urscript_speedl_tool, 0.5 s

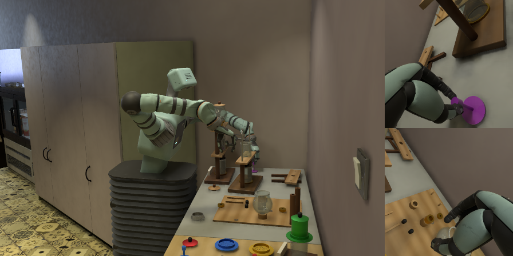R 134 430 1655, 0 100 2, 100 0 5, 19, tips 13 18 104, 13 61 105, 5 37 62. L 326 638 2181, 0 100 0, -44 0 90, 3, tips 13 -28 104, 13 -49 106, 6 -37 56. Base. Camera 697, -1 20 98, 100 3 0

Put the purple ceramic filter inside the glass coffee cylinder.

speedl(in_tool([0.000, 0.000, 0.000, 0.00, 0.00, 0.00]), a=5) # right
rq_move(196) # right
set_thumb([0.000, 0.000, 0.000]) # right
set_index([0.000, 0.000, 0.000]) # right
set_middle([0.000, 0.000, 0.000]) # right
speedl(in_tool([0.009, 0.001, -0.081, 0.00, 0.00, 0.15]), a=5) # left
rq_move(255) # left
set_thumb([0.000, 0.000, 0.000]) # left
set_index([0.000, 0.000, 0.000]) # left
set_middle([0.000, 0.000, -0.003]) # left
set_base([0.000, 0.000, 0.000])
